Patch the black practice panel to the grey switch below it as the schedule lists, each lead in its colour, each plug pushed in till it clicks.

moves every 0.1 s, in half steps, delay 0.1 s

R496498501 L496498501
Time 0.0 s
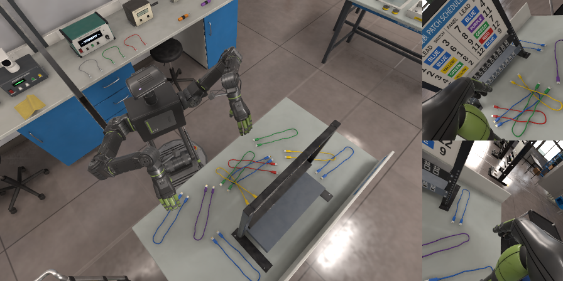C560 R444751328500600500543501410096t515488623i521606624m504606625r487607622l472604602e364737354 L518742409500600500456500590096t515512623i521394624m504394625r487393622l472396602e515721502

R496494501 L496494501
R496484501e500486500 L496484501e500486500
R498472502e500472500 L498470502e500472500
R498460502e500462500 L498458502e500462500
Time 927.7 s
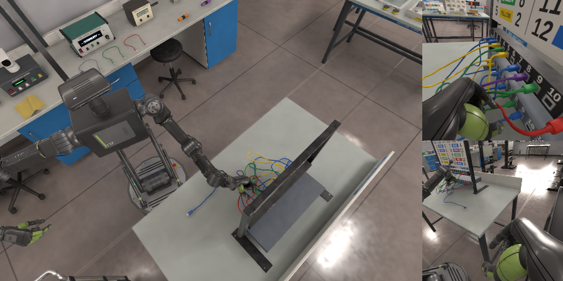C560 R304758298533577555586500448014t515526624i515568626m507543574r490541565l478539560e244737352 L531793342543576452426500433016t515474624i515430626m507456574r490460566l479461559e455792407

L477482531i500501500e493512517
L490490515i500504499
hold
hold
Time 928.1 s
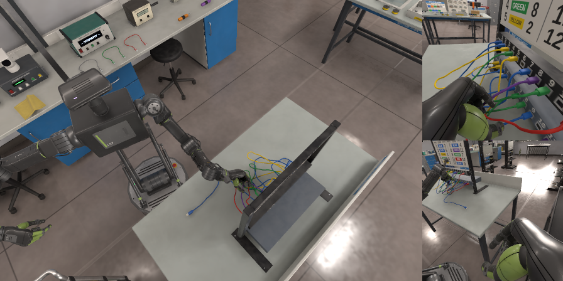C560 R304758298533577555586500448014t515526624i515568626m507543574r490541565l478539560e244737352 L527791346543577452426500433015t515474624i515432625m507456574r490460566l479461559e454794409

Li500501500
hold
hold
hold
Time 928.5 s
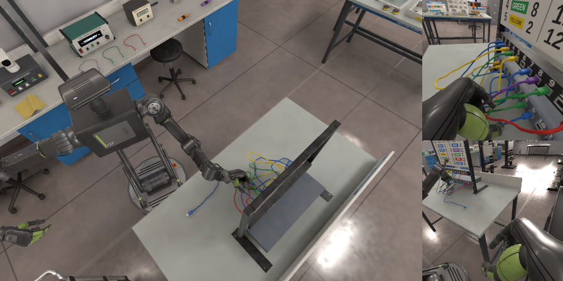C560 R304758298533577555586500448014t515526624i515568626m507543574r490541565l478539560e244737352 L527791346543577453426500433015t515474624i515432625m507456574r490460566l479461559e454794409

L493486503500504500500
L488472502500510500500
L476454500500520500500
L466446499500528500500
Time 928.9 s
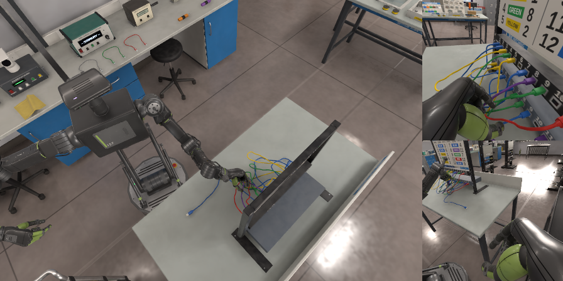C560 R305758298533577555586500448014t515526624i515568626m507543574r490541565l478539560e244737352 L524786345539577449421500439015t515474624i515432625m507456574r490460566l479461559e455794410

L460458498500532500500
L456480497500536500500
L454498497500538500500e498514538
L454508495500536502500
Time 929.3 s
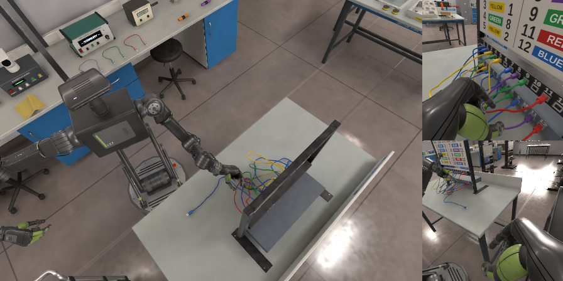C560 R304758298533577555586500448014t515526624i515568626m507543574r490541565l478539560e244737352 L514780344525577441408500461015t515474624i515432625m507456574r490460566l479461559e455795415

L454512495500536502500
L454510495500538500500
L454510495500538500500
L454512495500538500500
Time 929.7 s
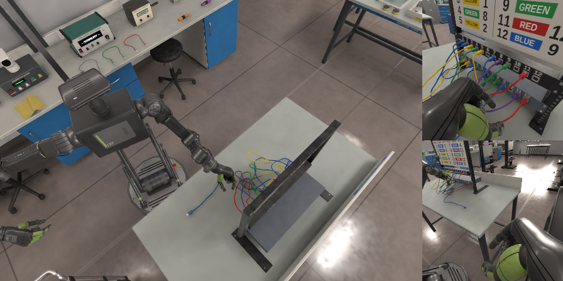C560 R304758298533577555586500448014t515526624i515568626m507543574r490541565l478539560e244737352 L503783342508577437401500488015t515474624i515432625m507456574r490460566l479461559e453798423

L454512495500538502500
L456510495498538502500
L456512495498536500500
L454514495500536500500e503500535
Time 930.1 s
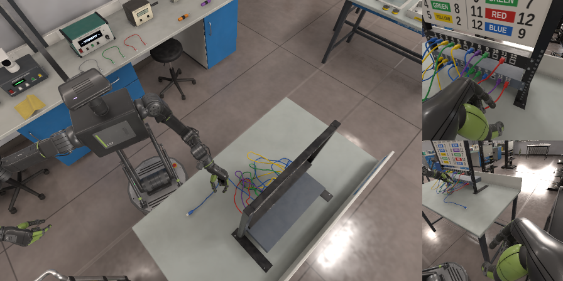C560 R304758298533577555586500448014t515526624i515568626m507543574r490541565l478539560e244737352 L492786340490577437401500516015t515474624i515432625m507456574r490460566l479461559e452800430

L455516493500538500500
L455518493500538500500
L451520493500538502500
L447522490500538502500
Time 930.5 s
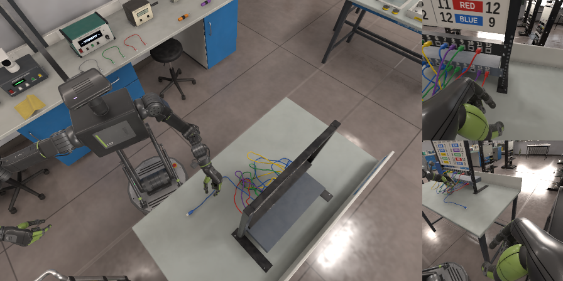C560 R304758298533577555586500448014t515526624i515568626m507543574r490541565l478539560e244737352 L481790338473577442410500543015t515474624i515432625m507456574r490460566l479461559e453799436

L445528490500536500500
L445532492500536500500
L449540492500532502500
L455550493500528502500
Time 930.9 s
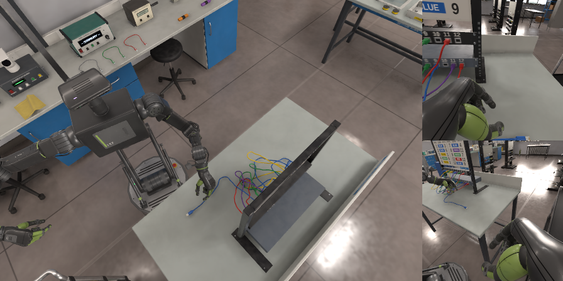C560 R304758298533577555586500448014t515526624i515568626m507543574r490541565l478539560e244737352 L469797336458577451424500565015t515474624i515432625m507456574r490460566l479461559e452800440

L464562495500522500500
L472570496498516500500
L478572497498514500500
L484566500500512500500
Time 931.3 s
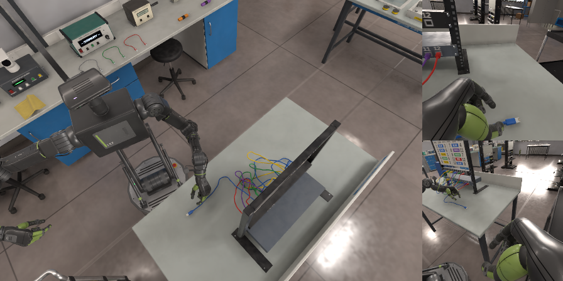C560 R304758298533577555586500448014t515526624i515568626m507543574r490541565l478539560e244737352 L461812335452577457434500575015t515474624i515432625m507456574r490460566l479461559e448801444

L490550500
L494530501500504500500
L498514502
L500504502
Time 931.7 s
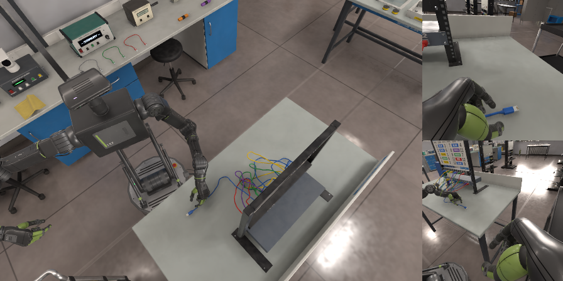C560 R304758298533577555586500448014t515526624i515568626m507543574r490541565l478539560e244737352 L460820335450577460437500577015t515474624i515432625m507456574r490460566l479461559e447802445

hold
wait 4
L500498500
hold
hold
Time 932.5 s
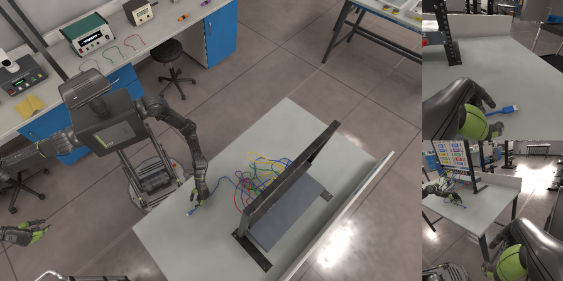C560 R304758298533577555586500448014t515526624i515568626m507543574r490541565l478539560e244737352 L459820335450577460437500577015t515474624i515432625m507456574r490460566l479461559e447802445

hold
L496504489
L489512476498504502500
L483520463498506502500
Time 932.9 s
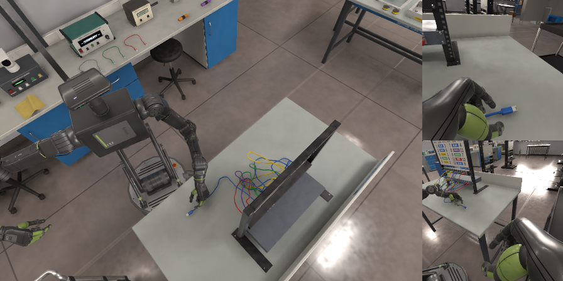C560 R304758298533577555586500448014t515526624i515568626m507543574r490541565l478539560e244737352 L458821332449576460438500578015t515474624i515432625m507456574r490460566l479461559e446802442

L482524457500506500500
L487526466
L493524483
L498518498498500500500
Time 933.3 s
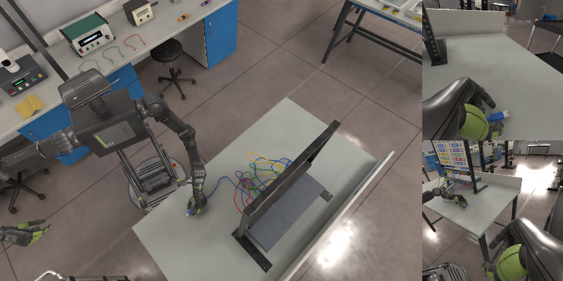C560 R304759298533577555586500448014t515526624i515568626m507543574r490541565l478539560e244737352 L455827325448576462440499580015t515474624i515432625m507456574r490460566l479461559e445803436

L500512502
L501506504
L500504502
hold
hold
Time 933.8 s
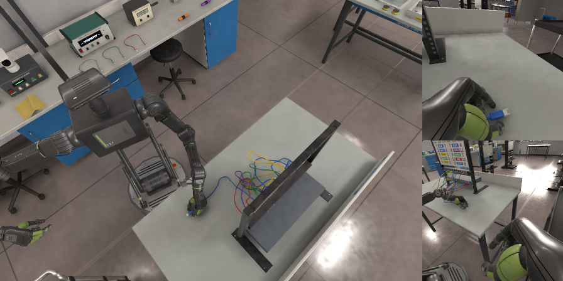C560 R304758298533577555586500448014t515526624i515568626m507543574r490541565l478539560e244737352 L455828325448576461440500580015t516474624i515433625m507456574r490460566l479461559e445803436

L500498502t498499500
L500494502t498495500i500504500
L500492502
L502494502t500495500i500505500
Lt501496500i501505500
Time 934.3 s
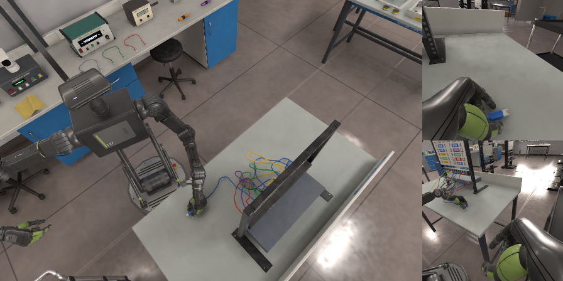C560 R304758298533577555586500448014t515526624i515568626m507543574r490541565l478539560e244737352 L455827325448576461440500580009t514470624i515436625m507456574r490460566l479461559e445803436

Lt501496500i501505500
Lt500496500i500505500
Lt500496500i500505500
Lt500497499i500503499
